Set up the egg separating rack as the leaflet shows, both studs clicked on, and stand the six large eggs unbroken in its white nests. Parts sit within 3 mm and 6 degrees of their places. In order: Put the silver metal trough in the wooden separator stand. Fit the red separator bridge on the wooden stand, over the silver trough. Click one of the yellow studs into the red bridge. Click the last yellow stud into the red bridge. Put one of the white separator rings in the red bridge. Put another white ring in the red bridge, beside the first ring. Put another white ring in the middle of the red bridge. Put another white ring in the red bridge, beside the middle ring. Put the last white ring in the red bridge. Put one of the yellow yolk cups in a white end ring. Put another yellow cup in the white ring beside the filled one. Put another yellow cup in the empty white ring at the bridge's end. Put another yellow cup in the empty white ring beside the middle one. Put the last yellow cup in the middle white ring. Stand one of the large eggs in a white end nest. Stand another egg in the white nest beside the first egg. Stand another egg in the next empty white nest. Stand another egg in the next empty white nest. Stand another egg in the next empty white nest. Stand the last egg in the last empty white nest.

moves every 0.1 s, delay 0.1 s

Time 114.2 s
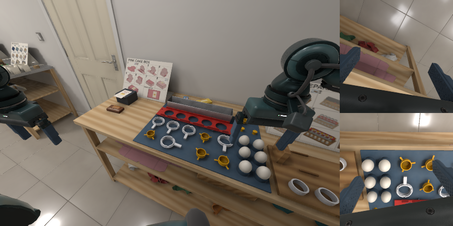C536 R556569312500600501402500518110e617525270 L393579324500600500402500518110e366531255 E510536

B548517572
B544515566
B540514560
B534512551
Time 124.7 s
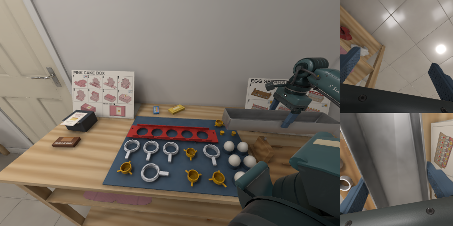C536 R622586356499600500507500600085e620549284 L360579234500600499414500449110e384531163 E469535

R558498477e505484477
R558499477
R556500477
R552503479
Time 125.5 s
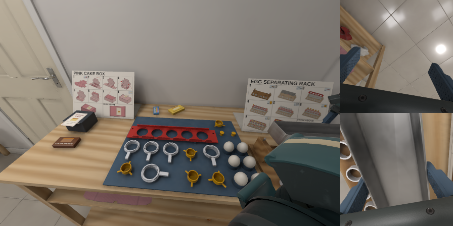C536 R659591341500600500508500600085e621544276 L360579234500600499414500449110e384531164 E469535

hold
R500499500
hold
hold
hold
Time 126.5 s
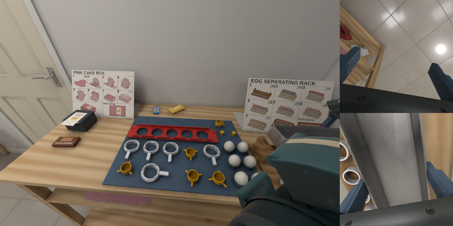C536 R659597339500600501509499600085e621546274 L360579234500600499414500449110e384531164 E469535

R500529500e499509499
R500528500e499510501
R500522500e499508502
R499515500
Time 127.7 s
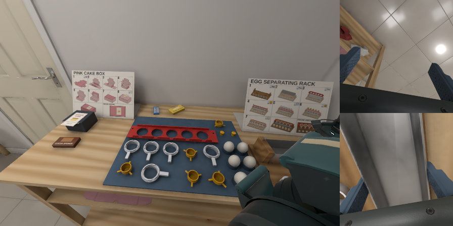C536 R659616340500600500509500600094e621551275 L360580234500600499414500449110e384531164 E469535

hold
R500492499
R500477499
R488470503500500500504
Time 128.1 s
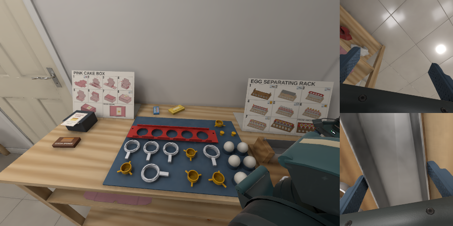C536 R659611339500600501509499600095e621550274 L360580234500600499414500449110e384531164 E469535

R467473508e501494490
R451479512e501498492
R443487513e500501495
R439493514e500500502
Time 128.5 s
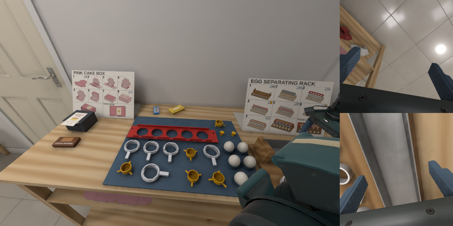C536 R640602344501600501509499600099e622549271 L360580234500600499414500449110e384531164 E469535

R438496514e500498508
R438497514e499500513
R438497515e498500519
R439498515e497498523
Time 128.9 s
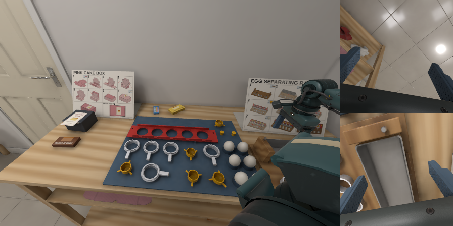C536 R612599351501600501509499600099e621547276 L360579234500600499414500449110e384531164 E469535

R438500515499500501500e495498529
R438500514e493498533
R439500514
R439499515
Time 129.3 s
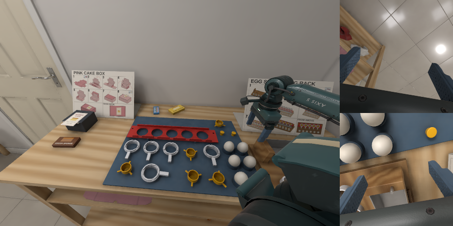C536 R582599358500600500509500600099e618546290 L360579234500600499414500449110e384531164 E469535

R438499515
R438501514
R439501514
R440501514
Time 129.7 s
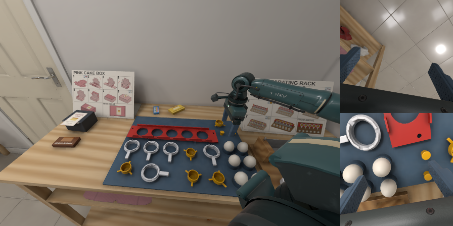C536 R557599364500600500509500600099e609544310 L360579234500600499414500449110e384531164 E469535

R439501514
R439502515e461493541 Le500499500
R439503515
R440503515
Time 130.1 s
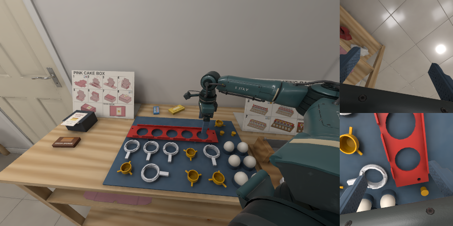C536 R530600371500600500509500600099e592542328 L360579234500600499414500449110e384531164 E469535

R439505514500499500500
R442506514
R447508512
R459510510
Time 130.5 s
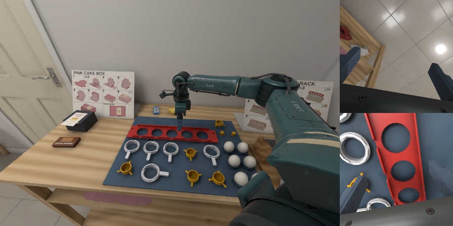C536 R504603377500600499508501600099e569543340 L360579234500600499414500449110e384531164 E469535

R475512507
R488509504
R496504501
hold
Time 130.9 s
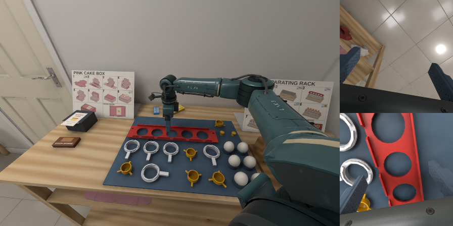C536 R497607378500600500508500600099e562544342 L360579234500600499414500449110e384531164 E469535

R500500500
hold
R500505500
R500514500
R500524500500501500500
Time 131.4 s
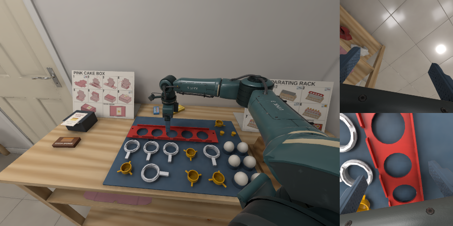C536 R497609378500600500508500600099e562545342 L360579234500600499414500449110e384531164 E469535

R499530500
R499529500
R500522500
R500514500e498503500
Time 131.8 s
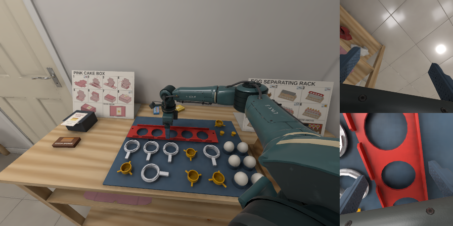C536 R497620379500600500509500600099e560551342 L360579234500600499414500449110e384531164 E469535

R500507500e499500500
R500502500e500499500
hold
hold
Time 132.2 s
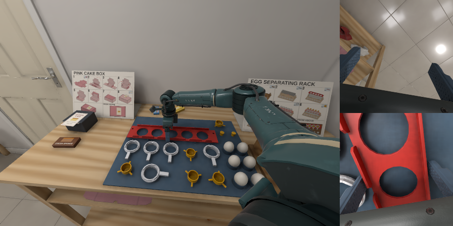C536 R497624378500600500509500600099e560551342 L360580234500600499414500449110e384531164 E469535

hold
R500500500500500500479
hold
hold
hold
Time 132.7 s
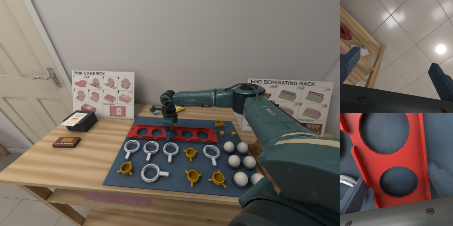C536 R497623378500600500509500600090e560551342 L360580234500600499414500449110e384531164 E469535

hold
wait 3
R500492500
R502483500
R509471498
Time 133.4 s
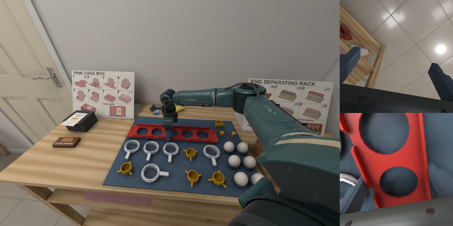C536 R497620378500600500509500600090e561549342 L360580234500600499414500449110e384531163 E469535

R518463494
R532462490
R545467487500500500500
R553473485
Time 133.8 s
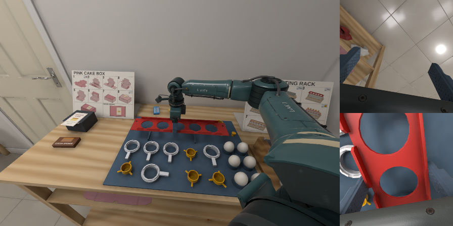C536 R514603373499600501509499600090e576543337 L360580234500600499414500449110e384531164 E469535

R555479484
R557485483
R558488483
R559490482
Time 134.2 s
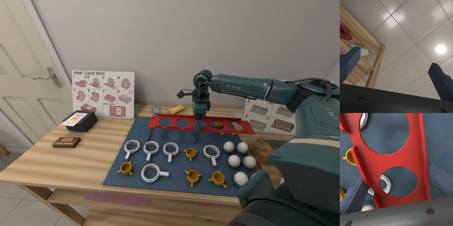C536 R536597367499600501509499600090e597542323 L360580234500600499414500449110e384531164 E469535

R559492482
R558494483
R559495483
R559497483e523509454
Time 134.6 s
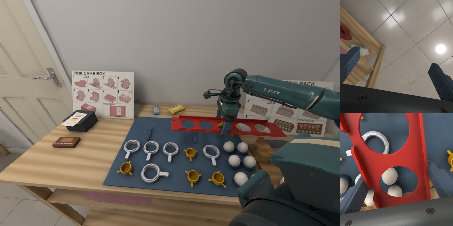C536 R565594358499600501509500600090e613544303 L360580234500600499414500449110e384531164 E469535

R559498483500499499500e520511454
R559498483e515510457
R557499483
R552501485
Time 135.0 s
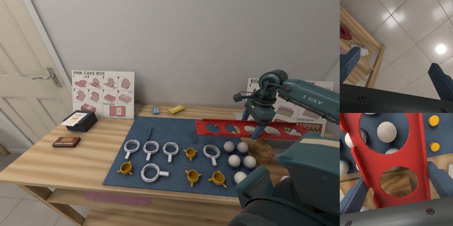C536 R588594351500600501507499600090e620548284 L360579234500600499414500449110e384531164 E469535

R547503487
R533506490
R519507494
R509505498
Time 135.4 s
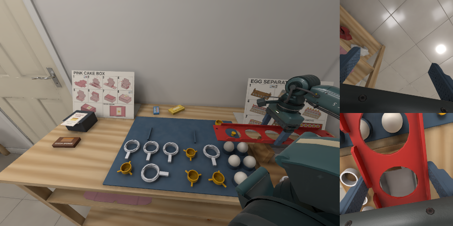C536 R603596346500600500508500600090e621549274 L360579234500600499414500449110e384531164 E469535

hold
hold
hold
B499498500
B495494500
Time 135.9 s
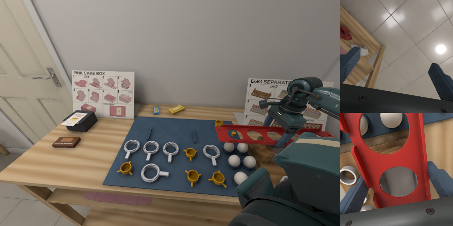C536 R604597346500600500508500600090e622549274 L360580234500600499414500449110e384531164 E469535

B491488499
B486482499
B482476499
B479472499
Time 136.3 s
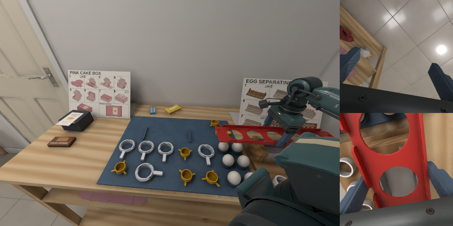C536 R604597346500600500508500600090e622549274 L360580234500600499414500449110e384531164 E469535

B478469499
B476467499
B475466499
B475467499
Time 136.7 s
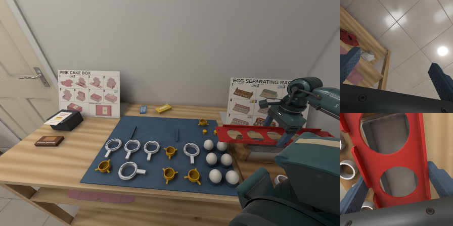C536 R604597346500600500508500600090e621549274 L360579234500600499414500449110e384531164 E469535

B476468499
B479471499
B482475500
B485480500
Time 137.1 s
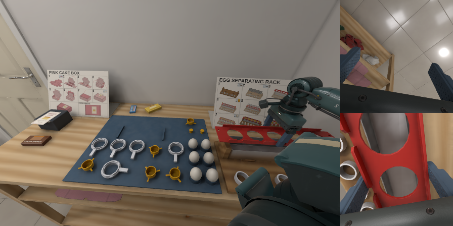C536 R603597346500600500508500600090e621549274 L360579234500600499414500449110e383531164 E469535

B489485499
B494491499
R499499500
hold
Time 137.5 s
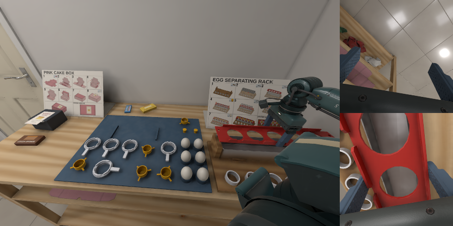C536 R603597346500600500508500600090e621549274 L360579234500600499414500449110e383531163 E469535

hold
hold
hold
hold
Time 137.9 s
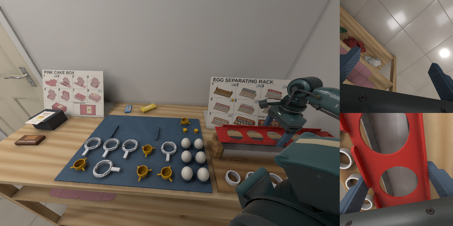C536 R604597346500600500508500600090e621549274 L360579234500600499414500449110e384531164 E469535

R500500500
R501504500
R502508501
R501509501
R500507501
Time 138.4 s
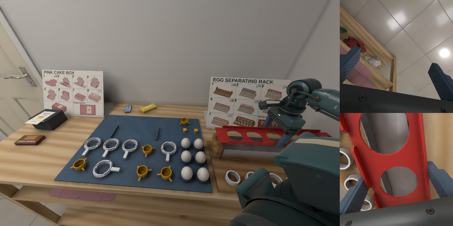C536 R604599347500600500508500600090e621549274 L360579234500600499414500449110e384531164 E469535

R500504500
hold
hold
hold
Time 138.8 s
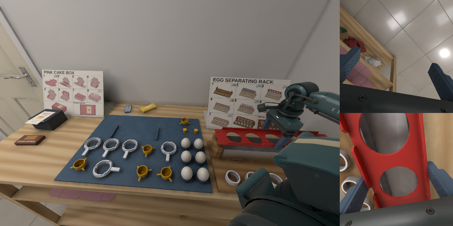C536 R604601347500600500508500600090e621548274 L360579234500600499414500449110e384531164 E469535

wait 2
R500500500
R500503500
R500505500
R499505500
R499505500
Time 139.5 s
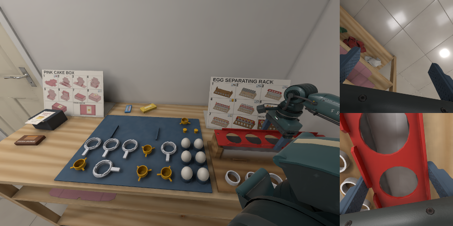C536 R604603347500600500508500600090e621548274 L360579234500600499414500449110e384531164 E469535

R500505500
R500505500
R500505500
R500503500
